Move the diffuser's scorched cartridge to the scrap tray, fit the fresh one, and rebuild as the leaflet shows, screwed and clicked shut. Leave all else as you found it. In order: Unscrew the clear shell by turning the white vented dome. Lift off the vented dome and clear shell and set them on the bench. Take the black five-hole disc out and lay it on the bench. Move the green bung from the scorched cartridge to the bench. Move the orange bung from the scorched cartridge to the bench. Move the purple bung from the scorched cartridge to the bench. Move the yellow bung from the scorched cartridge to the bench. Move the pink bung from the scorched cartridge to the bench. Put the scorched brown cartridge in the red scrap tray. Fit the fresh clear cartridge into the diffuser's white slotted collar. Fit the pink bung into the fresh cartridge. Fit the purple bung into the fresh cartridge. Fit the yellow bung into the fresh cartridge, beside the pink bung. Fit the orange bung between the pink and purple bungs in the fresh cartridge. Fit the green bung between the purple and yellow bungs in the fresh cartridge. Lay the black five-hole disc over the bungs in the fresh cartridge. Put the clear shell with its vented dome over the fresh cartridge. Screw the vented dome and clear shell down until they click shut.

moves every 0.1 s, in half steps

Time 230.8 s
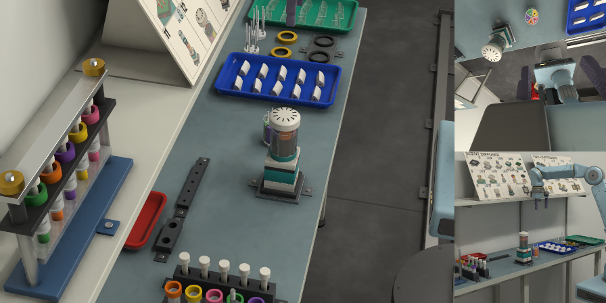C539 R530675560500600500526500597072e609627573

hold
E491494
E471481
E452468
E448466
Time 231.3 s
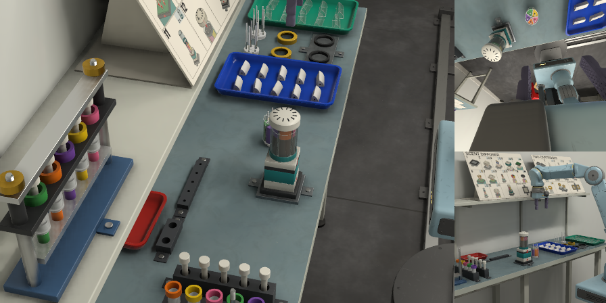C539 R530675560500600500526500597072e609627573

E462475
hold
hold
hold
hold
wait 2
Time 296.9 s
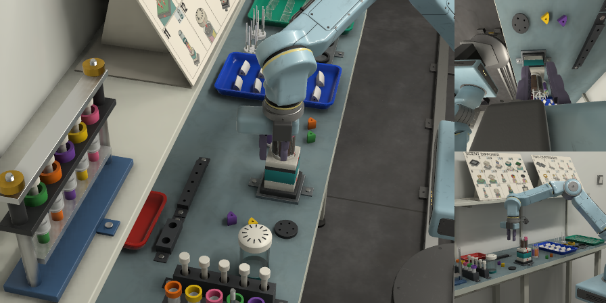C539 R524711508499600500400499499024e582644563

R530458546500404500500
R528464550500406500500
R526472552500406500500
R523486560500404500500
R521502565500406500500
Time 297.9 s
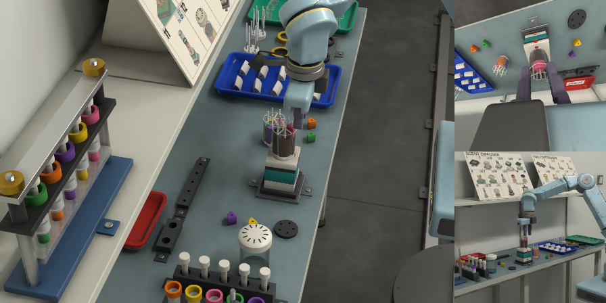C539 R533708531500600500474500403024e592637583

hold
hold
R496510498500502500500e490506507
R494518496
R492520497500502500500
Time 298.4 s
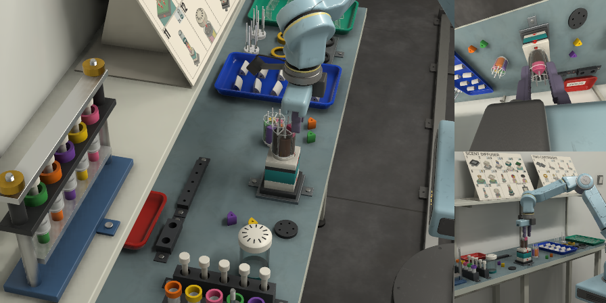C539 R532710530500600500473500404024e590638584

R494514496
hold
R498502500
R500500500500500500494
hold
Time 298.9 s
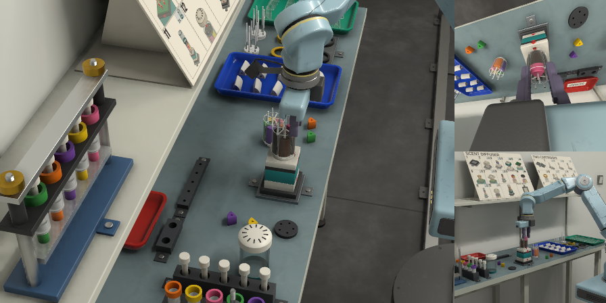C539 R532712530500600500473500404021e589639584

hold
R500500500500500500496
hold
hold
hold
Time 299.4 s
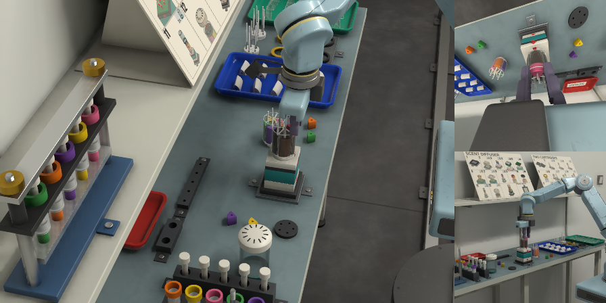C539 R532712530500600500473500404020e589639584

R500484500
R500464500
R500448500
R502444502500506500500
R515452511500536500500
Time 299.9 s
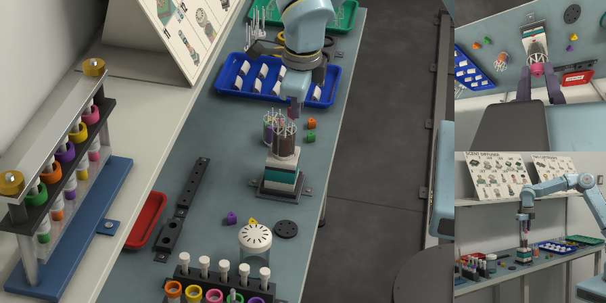C539 R532701530500600500468500405020e592636583

R528466522500568500500
R532490528500590500500
R530514526500600498500
R526530526500602498500
R520538529500602500500
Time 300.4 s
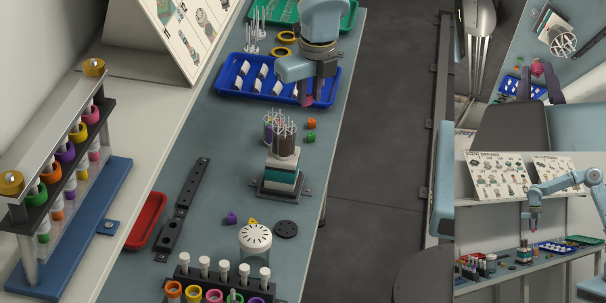C539 R540702537500600500407500464020e605629580

R516544529500604500500
R512546529500604500500
R506548530500602500500
R502550528500600500500
R496556524500600498500
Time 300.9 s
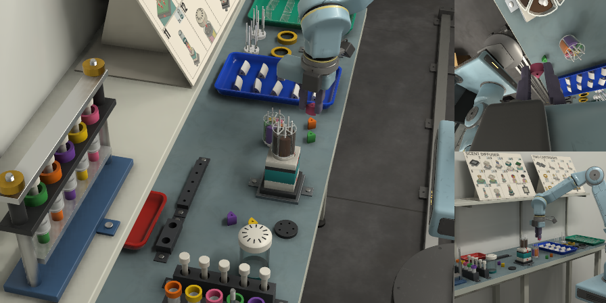C539 R542715545500600500417500555020e608628578

R494558521500598498500e476512498
R489560519500596500500e470514498
R487562517500596500500
R487564515500596500500
R489568517502598500500
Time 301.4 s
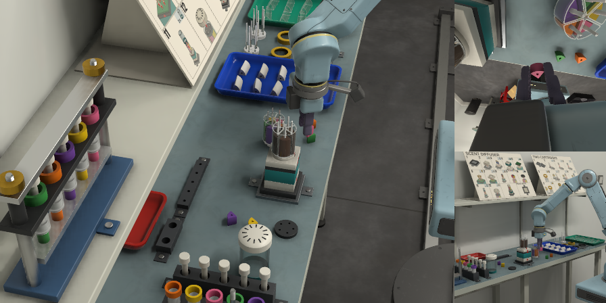C539 R539731550500600499483501599020e599631576

R493562515502582500500
R497554510500552500500
R498544506500526500500
R498536502
R500524500
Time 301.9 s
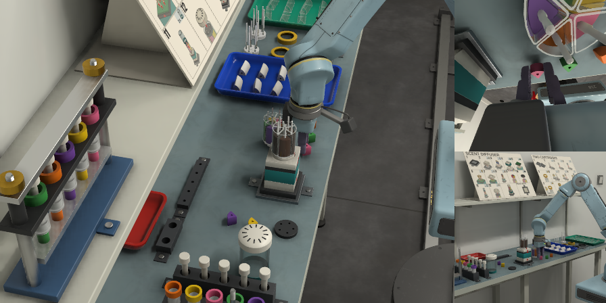C539 R538744552500600500526500596020e592636573

R502510500
hold
hold
R500500500498500500510
R500500500498500500504
R500496500500500500500
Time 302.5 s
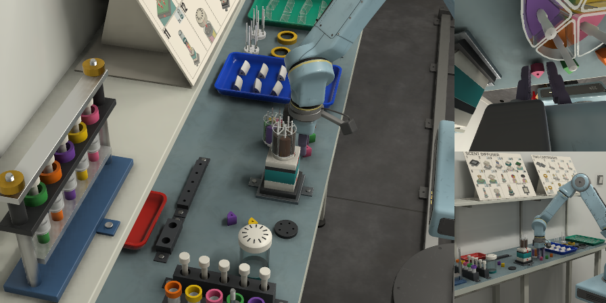C539 R538746552500600499526501597028e591636573

R498480498
R495462492500500502534
R500440476503500510500
R505422459506500522500
R512414443508500529500
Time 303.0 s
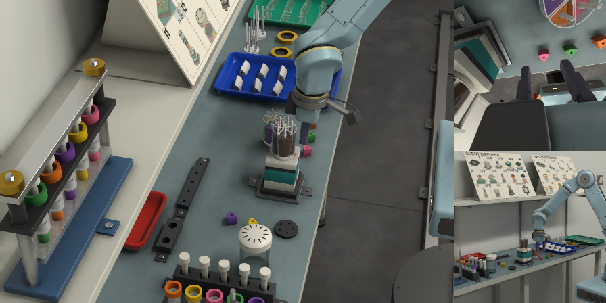C539 R538733547492600502526500597051e600631570

R511412433511500533500
R508418423511500537500
R502424418509500539500
R487434413511500541500
R470450420511502539500
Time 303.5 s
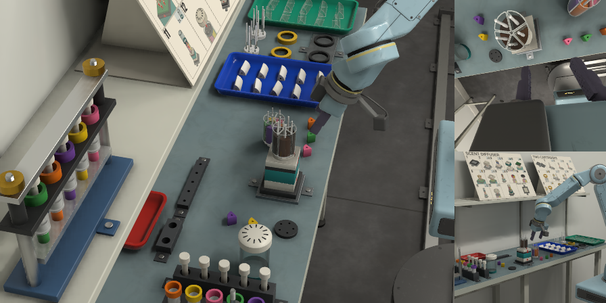C539 R539712527458590511526500597058e618624560

R450480452508500531500
R441510489506500522500
R448530506
R466534507e463516495
R485522507
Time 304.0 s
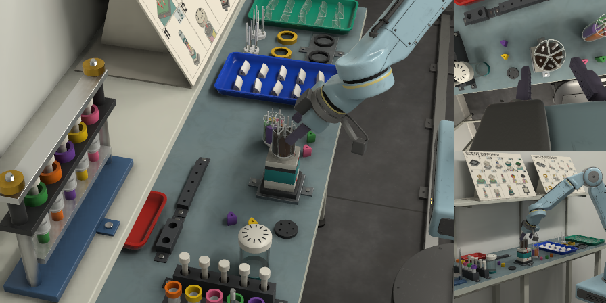C539 R527712521443581515526500596058e610628554

R494508504
hold
hold
hold
R500502500
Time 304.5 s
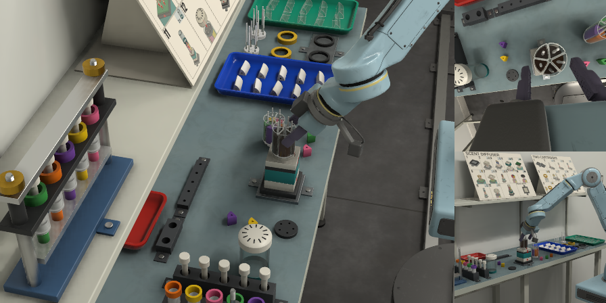C539 R526714521443581515526500596058e610629554

R494512502
R486524505
R485526509
R491520509
R496512506
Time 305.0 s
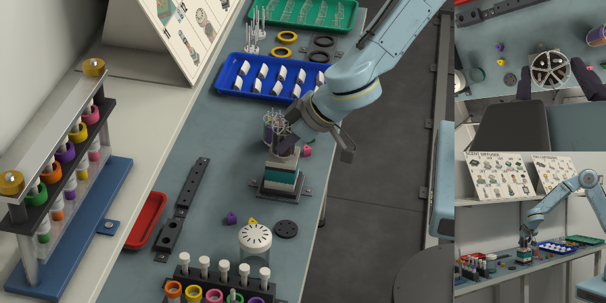C539 R523720523444581515526500596058e606630553

hold
hold
R500498500500500500481
hold
hold
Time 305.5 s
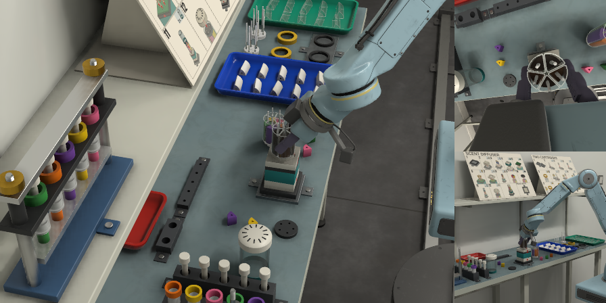C539 R523720523444581515526500596045e606630553

hold
hold
hold
R500500500500500500490
hold
hold
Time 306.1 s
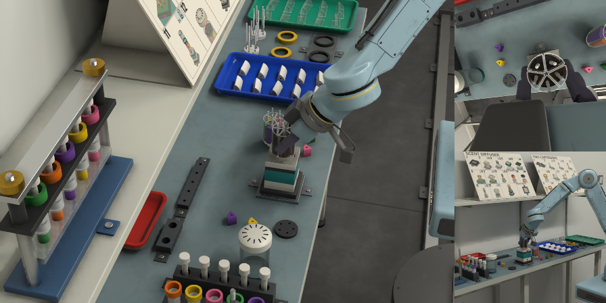C539 R523720523444581515526500596044e606630553

hold
hold
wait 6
R500492500
R500484500
R500480500
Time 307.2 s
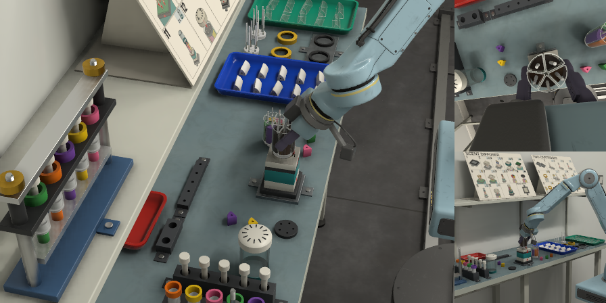C539 R523717523444581515526500596044e607630553

R498480498
R488472495500494500500
R471468488500486500500
R436492477500480498500
R405522465500474496500
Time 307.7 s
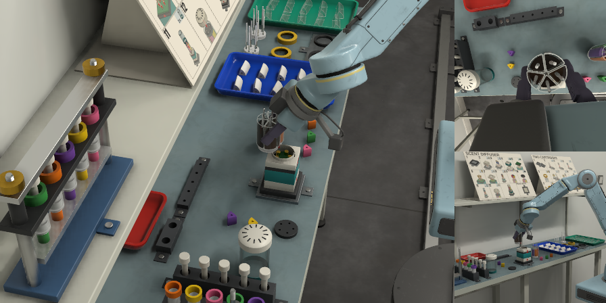C539 R513713519443582509515500599044e604631555

R391538462500472498500
R393538462498472500500
R393540460498472500500
R391542462500472502500
R389540463500472502500
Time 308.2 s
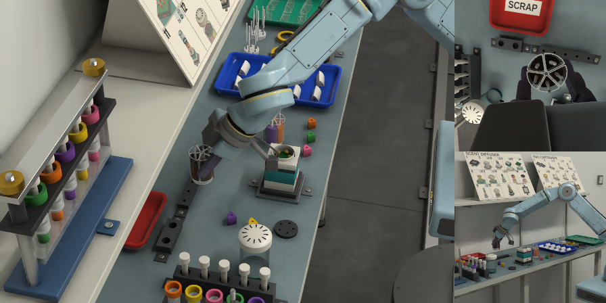C539 R484724509444583494488499599044e578649554

R393538464498474504500
R399536466498474504500
R407536467498476504500
R428528476498482504500
R453518486500488504500
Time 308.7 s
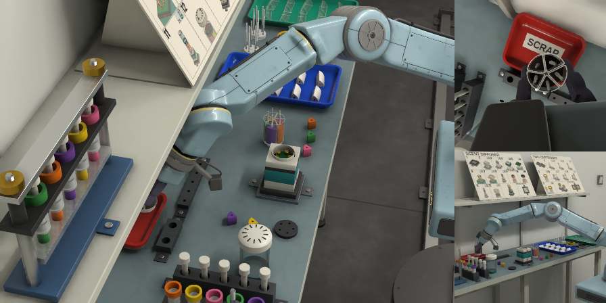C539 R462732501445581482469500595044e558676552

R477508492
R492504495
hold
hold
R500520500
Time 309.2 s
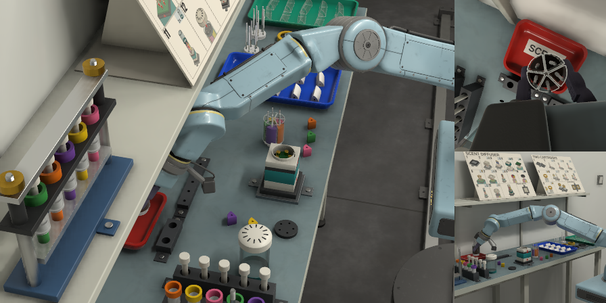C539 R458733500444581481467499594044e557680550

R500538498
R500540498
R500526498
R500512500
hold
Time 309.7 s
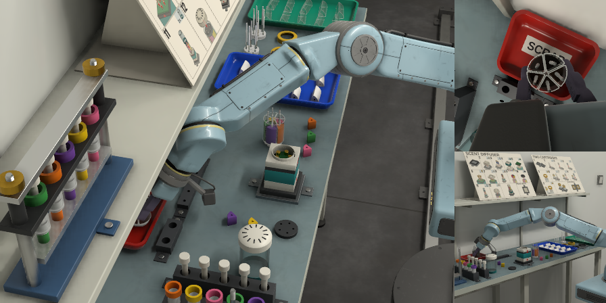C539 R458740500444581481467499594044e556683550

hold
R500506500500500500514
hold
hold
hold
R502498498
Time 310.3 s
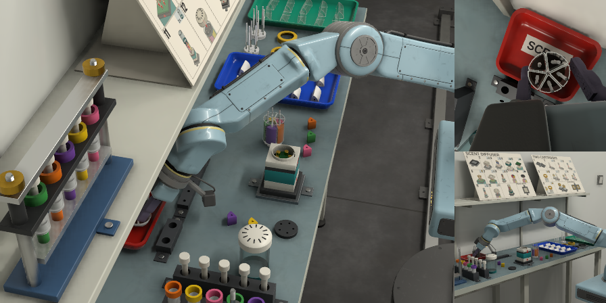C539 R458741499444581481467499594058e555683550

R503496492
R520492494
R545488509e520442527
R566478525500498498504e531420540
R575466532504496494500e541416539
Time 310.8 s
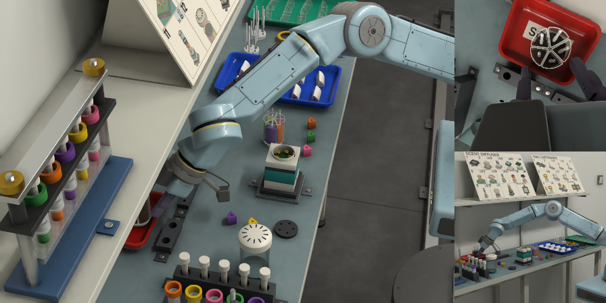C539 R467738501444581481467499594059e560672554

R579458540507494487500
R584458552511492483500
R589462561512490479500
R593466565512490477500
R594470569512490477500
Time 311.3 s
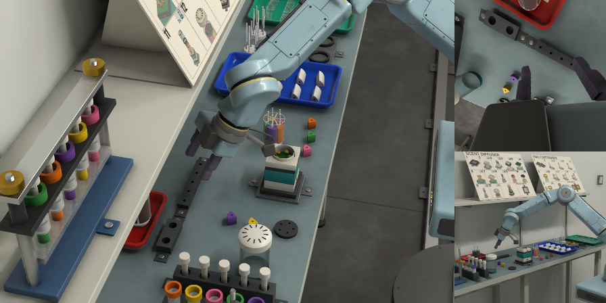C539 R488728514456589485461497592062e573652567

R592472571512490477500
R588478573512488477500
R584484580512488475500
R581490586512488475500e544468553
R577494592510488475500
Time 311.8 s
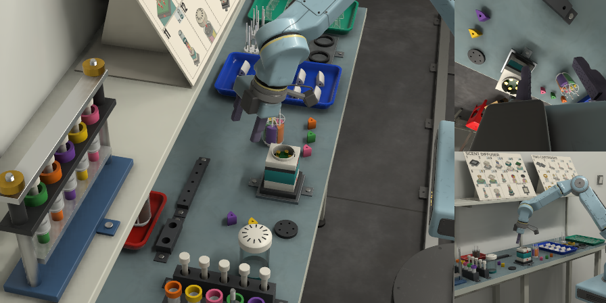C539 R514722536479597493451495587062e587640581

R574498595508488477500
R572502595508488475500
R563506585508488477500
R547518565507492483500
R529524538503494490500
